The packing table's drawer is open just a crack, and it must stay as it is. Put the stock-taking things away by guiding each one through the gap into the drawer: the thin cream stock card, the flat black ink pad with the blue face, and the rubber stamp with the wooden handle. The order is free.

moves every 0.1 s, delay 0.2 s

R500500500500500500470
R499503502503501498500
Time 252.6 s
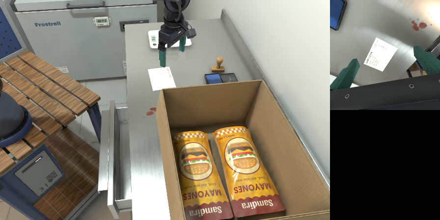C549 R508637434500600500440500420110e397524410

R499509505507504494500
R498515508512506490500
R497520510515508487500
R496521512517509486500
R496522513517510485500
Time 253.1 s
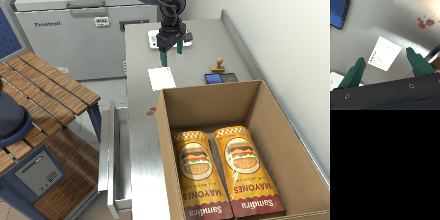C549 R507640436507599508437510423080e396523408

R496522514517511485500
R496521515516511484500
R495520516515512484500
R495519517514514484500
R494517518512516485500
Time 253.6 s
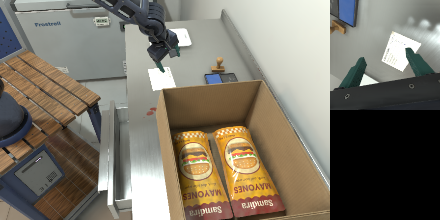C549 R506649442529592528432540439080e391521403

R494516519510518486500
R493515520508519486500
R493514521506520487500
R492513521505521487500
R492511522504521487500
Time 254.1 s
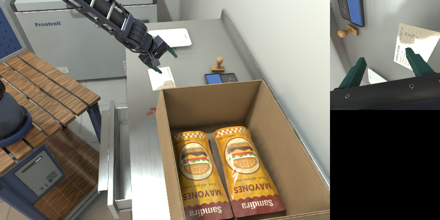C549 R504656449554578531431562462080e391520395

R491511520504519488500
R492508518503516489500
R494506512502512492500
hold
R499501503
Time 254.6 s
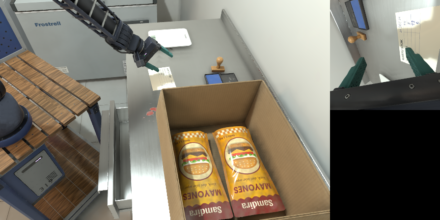C549 R500660457572566518435575484080e400525390

hold
hold
hold
R509513501
R517526502
R519536502e546529490
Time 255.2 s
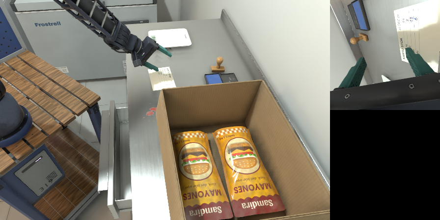C549 R500661458575564516437576487080e402526391

R513536502
R506525501
R502514501
hold
hold
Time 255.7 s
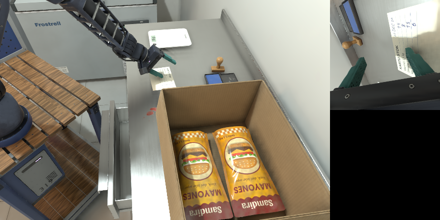C549 R505673459575564516437576487080e416535388

hold
R492502504
R483502507500501500500
R470502513
R462502516500502500500
R457502518500502500500
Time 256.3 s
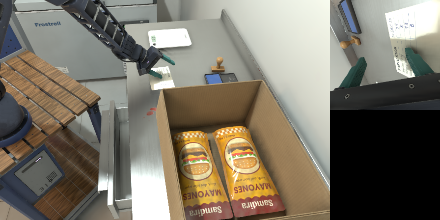C549 R501673461575564515437577487079e415534390

R456502518500503501500
R454502519500503501500
R454502519
R455503519501503501500
R456502518
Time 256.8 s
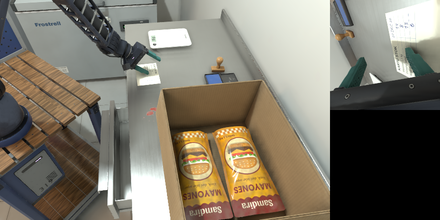C549 R486673467576564513437577489079e412532395

R461502516500502501500
R467501513500502501500
R476496508
R480491503
R472489498500500500500
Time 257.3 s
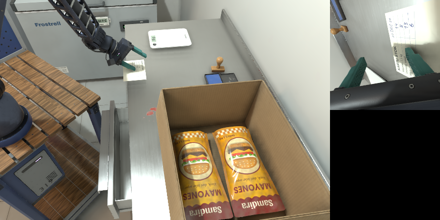C549 R471673473576564510437577491079e408529402

R459492494
R452499493e480489503
R455507493
R471516496
R488523498
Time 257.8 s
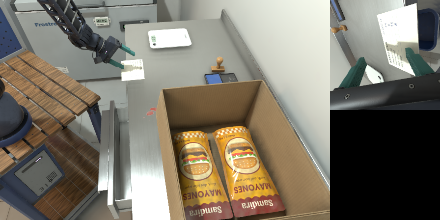C549 R455670472576564510436577491080e399524404

R509523501
R522519503
R523511503
hold
hold
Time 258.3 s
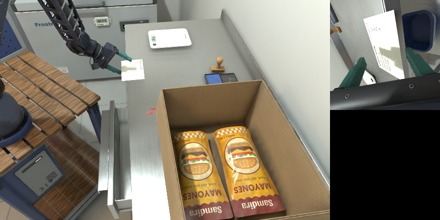C549 R456678472576564510436577491080e408529406

hold
hold
R500490500
R501480500500500500460
R504468500500500500460
R507464501500500500460
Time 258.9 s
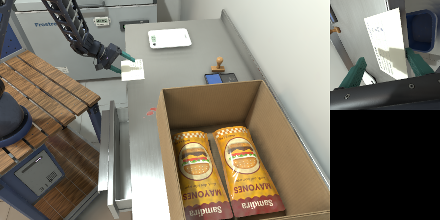C549 R458678472576564510436577491080e410531406

R506471501
hold
hold
hold
hold
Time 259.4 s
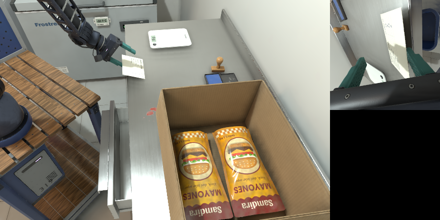C549 R460667472576564510436577491080e395523403

R500500500500500500460
R500500500500500500460
R500500500500500500460
hold
hold
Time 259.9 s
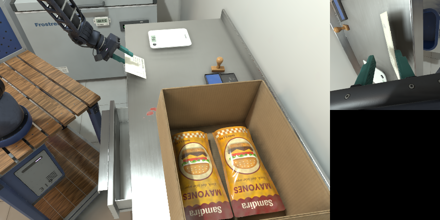C549 R460667472576564510436577491030e395523403

hold
hold
hold
R487490506503499502500
R472480512507498505500
R455471519511497509500
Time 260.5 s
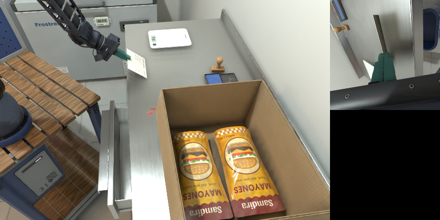C549 R460667472576564510436577491000e395523403

R447471521513496512500
R449479519513496514500
R456490514513496515500
R470504505511496516500
R483514497509496517500
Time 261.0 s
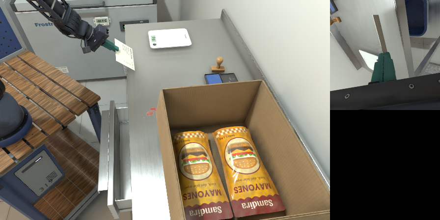C549 R444658479568570522428570498000e371514402

R497522484507496518500
R506527473505496517500
R512526461503496515500
R514522455502496513500
R515516450500497511500
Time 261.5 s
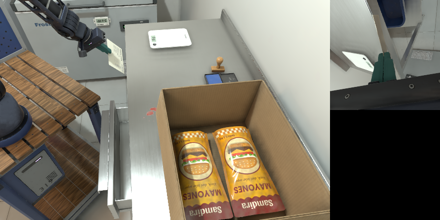C549 R438663477549580534414551502000e367513398

R514512448499497509500
R513508447498498507500
R512506445497498506500
R511504445497499504500
R510503444496499503500
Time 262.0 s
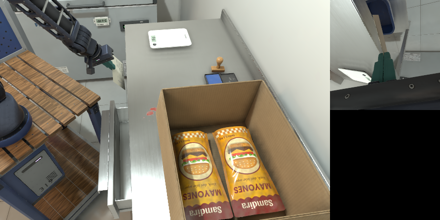C549 R443670457534587537407538498000e375515385

R509503444495500502500
R508503445494500502500
R508505444494501501500
R508507444494501500500
R508510444493501499500
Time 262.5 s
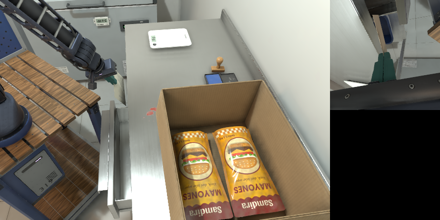C549 R448671435530590532406533495000e370514380

R508513445492501499500
R509517446492502499500
R510522449491502498500
R511531459491501497500
R512540470491501497500
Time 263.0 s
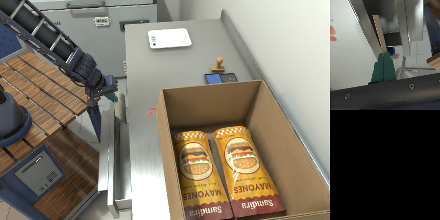C549 R451675413531592523406533493000e371515378

R512546486491500497500
R511549500492500497500
R509545510493500497500
R508540514494500498500
R507534515494500498500
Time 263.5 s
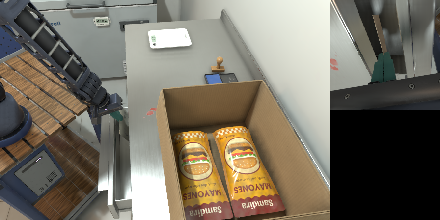C549 R456691402535593513407536490000e389521376

R506529515495500499500
R503520511
hold
R500503502
hold
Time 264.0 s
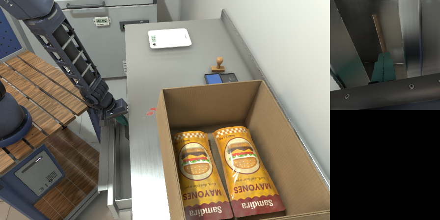C549 R459705407537593506408537487000e408530383

hold
R500500500500500500514
hold
hold
hold
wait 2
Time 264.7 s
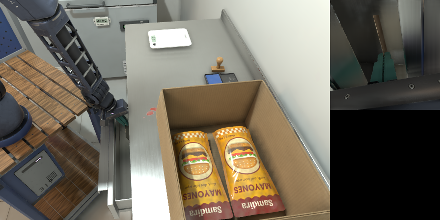C549 R459706408537593505408537487012e409531383

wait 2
R497483500
R494468500
R492458502
R493460503
R494465505499500501500
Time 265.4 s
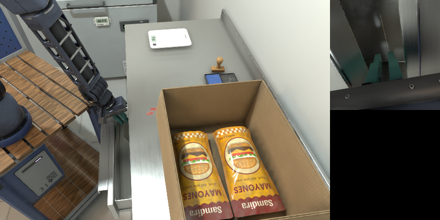C549 R457698408537593505408537487014e400525387

R496470505499500502500
R498476506499500502500
R500480506
R501483506
R501484506499501501500
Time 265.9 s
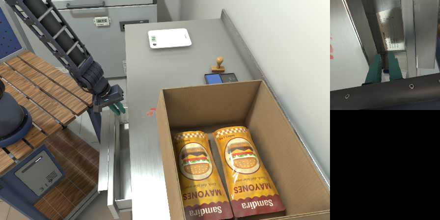C549 R456686410535593504407535487014e384517399

R501484506499500502500
R501484506
R501483506
R504482508499501502500
R510481511499501502500e484498520
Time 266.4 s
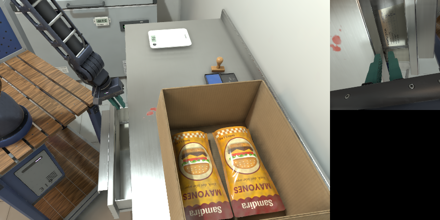C549 R456680412534594504407534487014e375515409

R516478514498501503500e486499519
R519476516498501503500e488499514
R523475518498501503540e493500513
R534475524498501504540
R547475530497501505540
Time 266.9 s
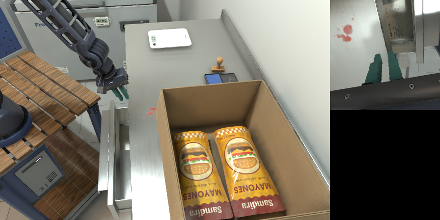C549 R461673417531595502406531487014e370515415

R557478534497501506540
R561481535496501505540
R563485536497502505540
R564487536497502505540
R566489535497502505520
